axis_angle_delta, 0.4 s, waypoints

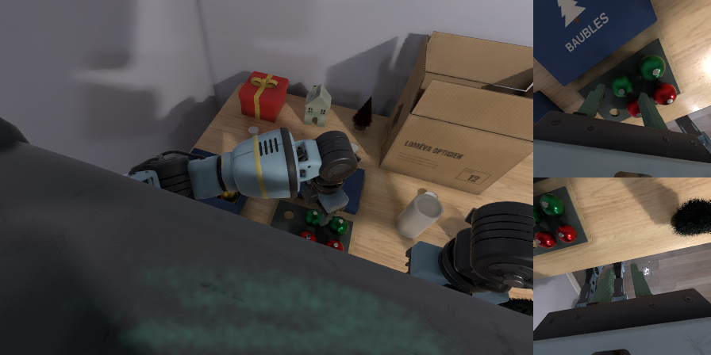R 275 -186 949, 0 -1 -100, 0 -100 1, 30. L 420 19 854, 1 0 -100, -70 -71 0, 60. Base. Head 21 54. Camera 83 26 1430, 54 20 -81, 35 -94 0

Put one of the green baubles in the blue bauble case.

right position: 0.0 0.0 0.0
left position: 0.2 0.1 -3.4; rotation: -1.00 0.00 -0.06 0.1
base: 0.0 0.0 0.0
head: 0.0 0.1
